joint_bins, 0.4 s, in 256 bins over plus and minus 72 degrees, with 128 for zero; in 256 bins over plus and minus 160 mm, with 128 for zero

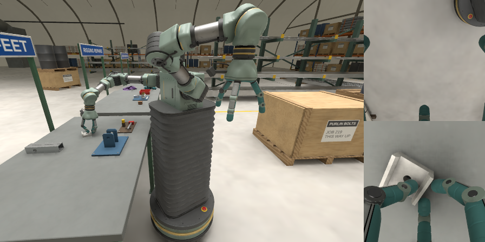R joints 94 44 -110 90 -115 80 23, 565 -287 29, 12 0 -99, -99 -1 -12, 21, tips 0 -18 147, 16 10 147, -16 9 147. L joints 123 20 61 99 13 124 97, 165 588 358, 0 0 -100, 0 -100 0, 142, tips 0 82 147, 71 -41 147, -71 -41 147. Torso joints 375. Base. Camera 577 931 516, -49 -79 -37, -85 52 1

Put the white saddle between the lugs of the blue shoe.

128 128 128 128 128 128 128 0 128 134 128 123 125 128 133 125 128 128 128 128 128 128 128 128 255 128 128 128 128 128 128 128 128 128 128 128 128 128
